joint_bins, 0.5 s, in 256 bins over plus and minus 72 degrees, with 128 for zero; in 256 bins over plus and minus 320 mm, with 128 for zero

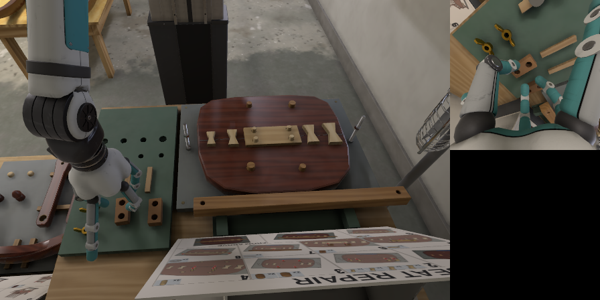R joints 13 65 76 1 39 -110, 669 -132 909, 0 1 -100, -12 99 1, 40, tips 0 -28 147, 113 -37 129, 17 23 147, -17 22 146, -113 -37 129. Torso joints 867. Base. Camera 958 70 1435, -61 4 -79, 6 100 1

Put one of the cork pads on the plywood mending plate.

128 130 127 128 128 127 65 128 128 128 128 128 128 128 128 128 128 128 128 128 128 128 128 128 128 128
